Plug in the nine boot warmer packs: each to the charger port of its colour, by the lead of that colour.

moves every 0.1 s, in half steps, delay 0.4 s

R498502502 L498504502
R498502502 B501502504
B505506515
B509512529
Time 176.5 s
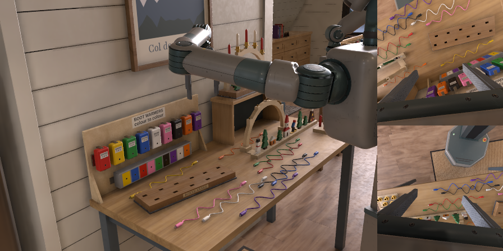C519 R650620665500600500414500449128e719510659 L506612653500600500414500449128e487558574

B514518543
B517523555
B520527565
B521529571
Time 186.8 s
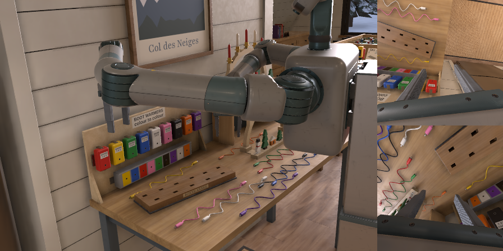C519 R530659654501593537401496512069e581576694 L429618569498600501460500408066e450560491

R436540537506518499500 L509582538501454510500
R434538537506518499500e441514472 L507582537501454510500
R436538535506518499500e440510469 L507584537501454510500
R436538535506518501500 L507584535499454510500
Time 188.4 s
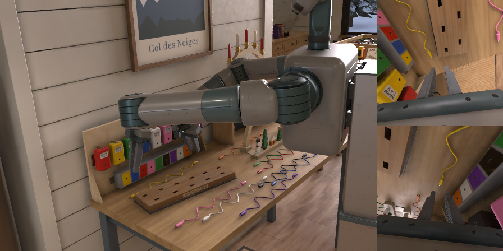C519 R494685673522587544414495551028e550593675 L434669589481597485561500420026e455587520

hold
hold
hold
hold
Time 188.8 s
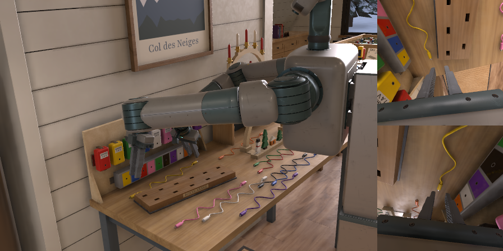C519 R493690673523586545416495553028e549596673 L434674589481597482567500426026e456589522

hold
L497504506
L497506506
L497506506
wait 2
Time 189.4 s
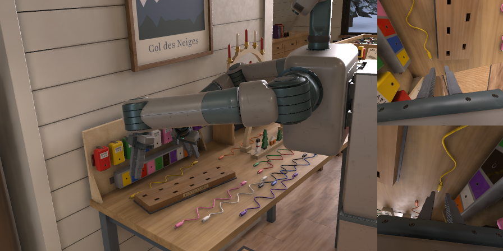C519 R493690673523586545416495553028e549596673 L434674589480597483567500426026e456589522

hold
R500518502
R502534502
R502546502
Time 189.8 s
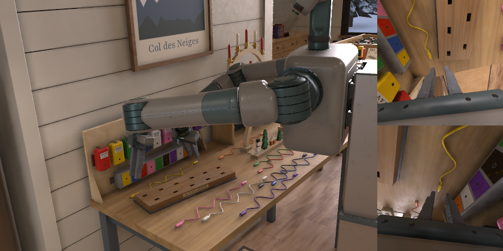C519 R493690673523586545416495553028e549596673 L434674590481597483567500426026e456589522

R502548502
R500542502
R500532502
R498520502
hold
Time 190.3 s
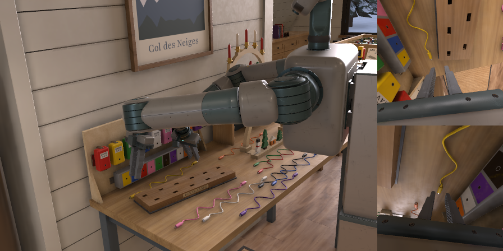C519 R493695673523586545416495553028e548600671 L434674590480597483567500426026e456589522

hold
hold
R499506504500500500472
hold
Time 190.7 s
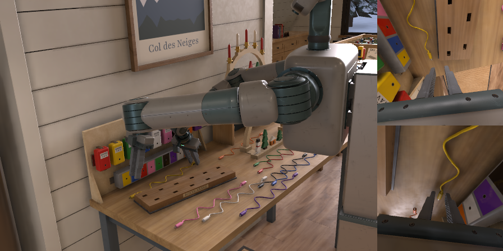C519 R493700673523586545416495553028e548602670 L434674590480597483567500426026e456589522

hold
R500504502
hold
hold
R512486502498506500500 L502516514
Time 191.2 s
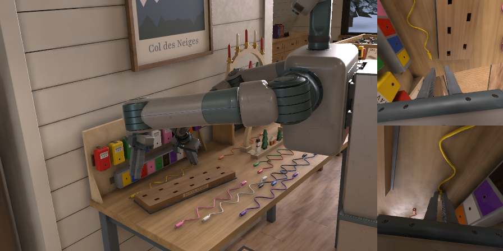C519 R493700673523586545416495553011e548602670 L434674590480597483567500426026e456589522

R528466502498514500500 L507530525
R554452504496526497500 L511544540
R578454505495534495500 L517548553
R586464504495536495500 L534536575
R588474504497534495500 L553520596500498500500
R589482502497528495500 L566512602
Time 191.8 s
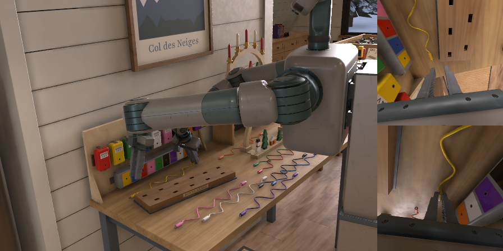C519 R496696673525587543418495557011e551599674 L434677592481597483567500426026e458592526

R589486502496524497500 L565516596
R585488502496520497500 L547528567
R578490503498516498500 L527538540502502500500
R564492503498512498500 L508540517
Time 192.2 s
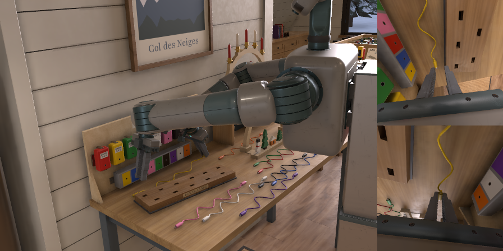C519 R511689674534587535431497573011e560596681 L441682605481597482567500426026e466596540

R546496500 L501532508
R526498502498504498500 L497520504
hold
hold
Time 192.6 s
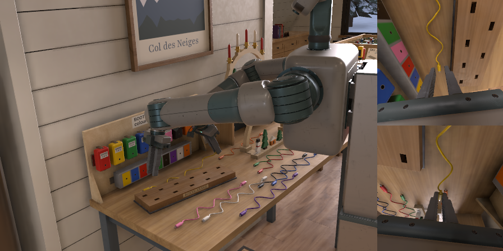C519 R525686674539587530440499580011e571594687 L449686615481597482567500426026e472599549

hold
R500504502 L499504504
hold
hold
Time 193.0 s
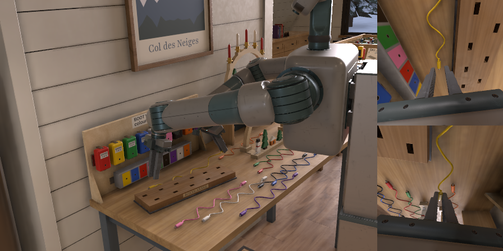C519 R530685674540587529442500581011e573594689 L449689616481597483567500426026e473600549

L495524503498510500500
L492542503498520500500
L490558501498520500500
L492558501500514500500
L495548503
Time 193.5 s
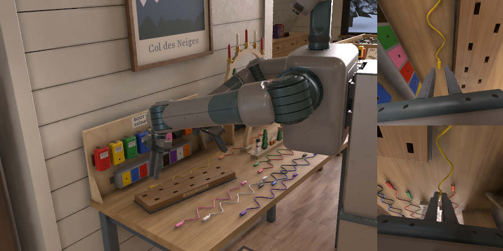C519 R530685674540587529442500581011e573594689 L449689616481597483566500425026e473601549

L497538504
L497522504
hold
hold
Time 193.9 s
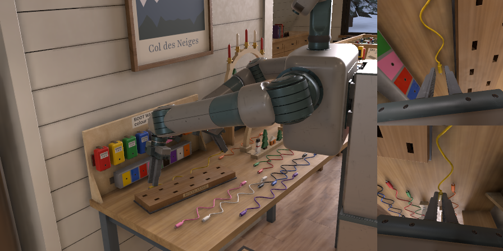C519 R530685674540587529442500581011e573594689 L448698615480597485559499419026e475606549

hold
hold
hold
L499508504
hold
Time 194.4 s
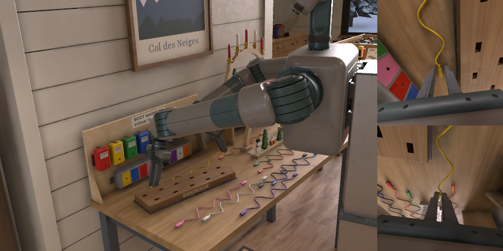C519 R530685674540587529442500581011e573594689 L447701615479597485559500419026e476607550

hold
L499508504500502500474
hold
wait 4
R493486505500492500500 L498484502
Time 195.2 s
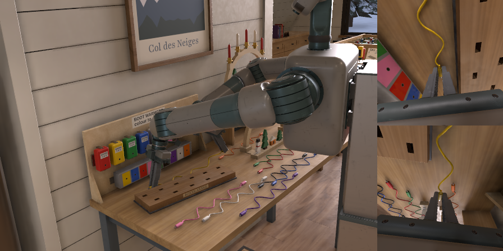C519 R530685674540587529442500581011e573594689 L447701616479597485558500418012e476607550

R485466506500484500500 L498458502500502500500
R473442504500472500500e486452502 L494424501500510500500
R464428501500464500500 L490402497498516500500
R451424491500458500500 L481392489498524500500
R438428481500454500500 L470390482498530500500
R422438465500452498500 L455396473498534498500
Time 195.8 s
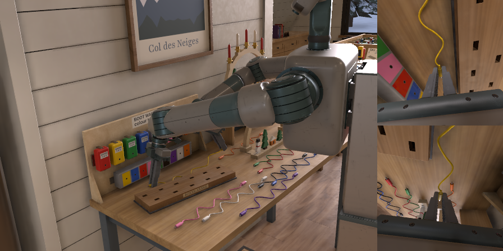C519 R528680674538587532435500576011e573591689 L447694615478597486556500417012e473603548

R412450451500452498500 L443402464498536498500
R402464438500452500500 L432410454500536498500
R395474429500452500500 L427416447500538500500
R392484420500452500500 L425422443500538500500
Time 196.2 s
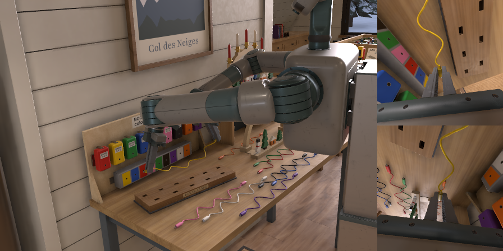C519 R518667671528587541418500557011e568582688 L443675612476596489542500409012e465590540

R391490414500452500500 L426426439498536500500
R391498412500452502500 L426432437498536500500
R392502410498452502500 L428436437498536500500
R392508408498452502500 L432442438500536500500
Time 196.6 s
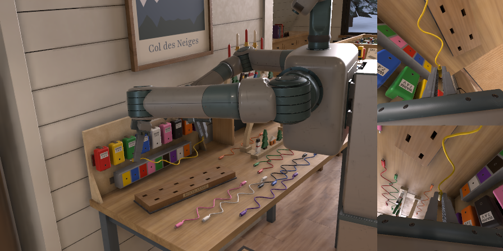C519 R501661659516587547405501531011e554579680 L431660603474597495521500402012e457580526

R392510406500452502500 L436444438500536500500
R394516406500454502500 L440450439500536500500
R394518404500454502500 L440452439498536500500
R394524406500454500500 L446460440498536500500
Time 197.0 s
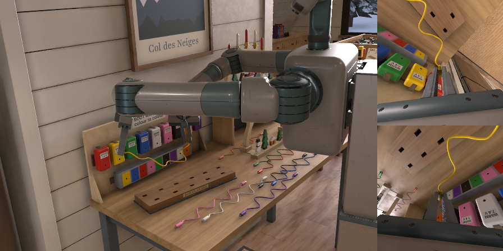C519 R482661643502587549400500503011e540579668 L419648592474597500499500400012e452572512

R394528408500454500500 L448464442500536500500
R394534410498454502500 L453474447500536500500
R393540416498454502500 L459484450500536500500
R397550431498452502500 L469500459500534500500
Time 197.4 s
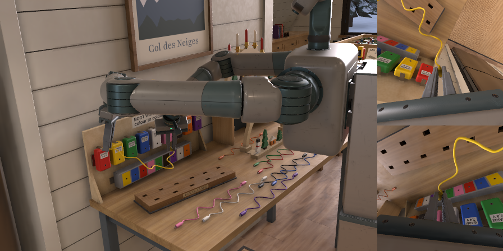C519 R464663626488587548403500476011e528580654 L409639581475597506477500403012e450568499

R402560448500452502500 L480516469500534500500
R413570474500454502500 L498540486498534500500
R424576495500458502500 L510558497498532500500
R437574517500466502500 L521568509498528500500
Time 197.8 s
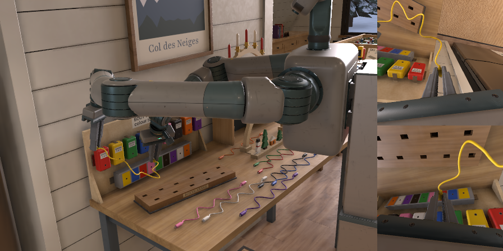C519 R446669611476587543413501451011e520584640 L402635571476597511457500410012e450567488

R452570526498476502500 L522568513500524500500
R466556527498486502500 L520558513500518500500
R479542523 L517544510500514500500
R488524516 L511526508
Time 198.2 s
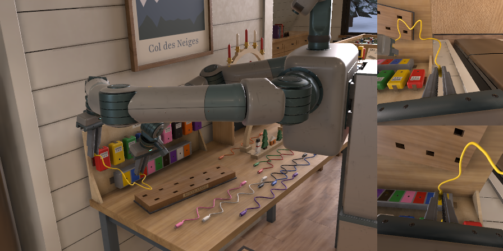C519 R433681607466587536428501431011e518592633 L402643569479597515441499420012e450572485

R495514509500498500500
hold
hold
hold
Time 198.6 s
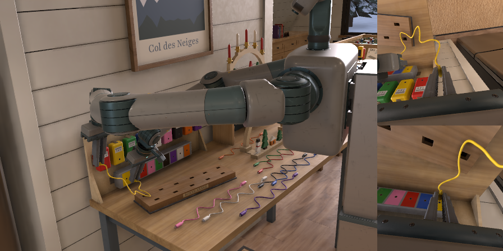C519 R428688611463587533433500426011e519597632 L406651571480597517433499425012e450576484

hold
hold
hold
L497502504
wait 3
R491504507 L500502502
R482504510
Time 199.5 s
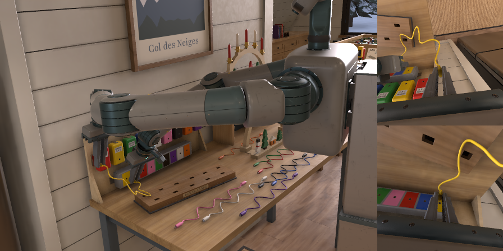C519 R427689611463587533433500426011e519597632 L406651571481597517433500426012e450576484

R478504513
R480502515
R481502520
R479502521
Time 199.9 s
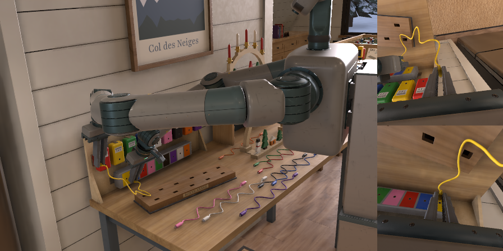C519 R426689612463587533433500426011e519597631 L406651571481597517433500426012e450576484

R476504525
R474504527502500502500
R476504525
R481504522
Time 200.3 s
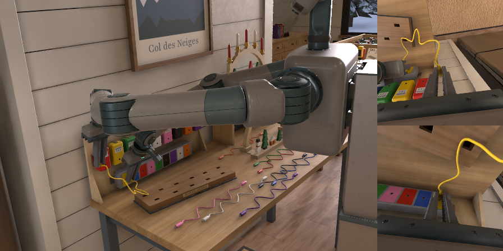C519 R423689614464587533433500426011e518598629 L406651571481597517433499426012e450576484

R490504513
R497504506
R499504504
hold
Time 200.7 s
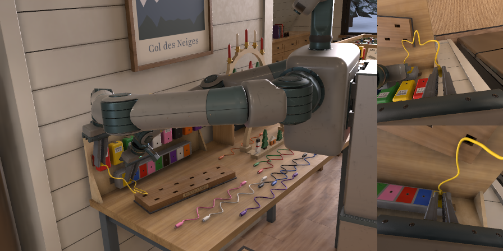C519 R422689615465588532433501426011e518599627 L406650570480597517433499426012e450576484

hold
hold
hold
hold
